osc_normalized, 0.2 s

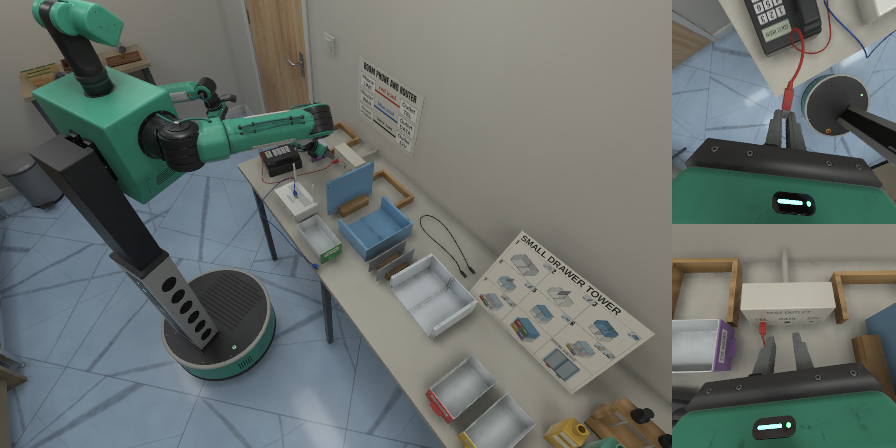R 710 -292 119, 60 -31 -73, -32 -94 14, 25. L 515 130 216, 8 -15 -98, -89 -45 -1, 7. Base. Camera -351 -1015 1190, 53 35 -77, 53 -85 -2

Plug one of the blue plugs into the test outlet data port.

[-0.222, -0.090, 0.201, -0.114, 0.122, 0.111, 0.54, 0.000, 0.000, 0.000, 0.000, 0.000, 0.000, 1.00, 0.000, 0.000, 0.000]
